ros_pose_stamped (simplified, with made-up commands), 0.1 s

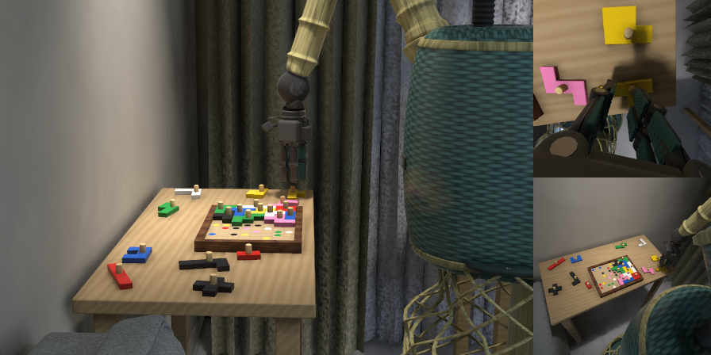R 444 -368 67, 0 2 -100, -45 -89 -1, 28. Camera 407 1597 502, 5 -97 -22, -100 -5 0
pose: {position: {x: 0.4439, y: -0.3679, z: 0.0668}, orientation: {x: -0.973, y: 0.231, z: 0.002, w: 0.007}}
gripper: {position: 0.0280}

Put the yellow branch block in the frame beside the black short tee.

pose: {position: {x: 0.4438, y: -0.3829, z: 0.0627}, orientation: {x: -0.973, y: 0.231, z: 0.001, w: 0.000}}
